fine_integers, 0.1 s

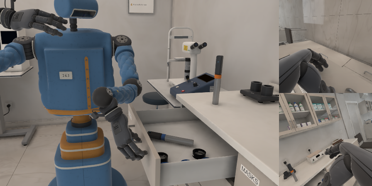R 528 -27 490, -28 84 -45, 87 43 25, 96, tips 17 -13 122, 29 106 123, 6 107 125, -18 107 121. L 658 229 81, -21 73 -65, -88 15 45, 53, tips 17 -12 123, 27 -81 125, 6 -82 125, -16 -81 120. Camera 1390 88 498, -94 19 -28, 20 98 0
52802,-2718,48955,-10105,-19309,-9242,9600,1684,-1268,12194,2906,10595,12350,560,10699,12462,-1797,10678,12109,65846,22923,8098,-14996,21593,11528,5306,1657,-1187,12336,2670,-8134,12453,560,-8152,12475,-1567,-8121,12048

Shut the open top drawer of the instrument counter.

52810,-2606,48952,-10108,-19326,-9235,9600,1682,-1267,12195,2905,10594,12350,560,10697,12462,-1797,10676,12109,65874,27327,8054,-15105,21526,11580,5343,1665,-1165,12336,2643,-8155,12453,560,-8187,12405,-1543,-8169,12077
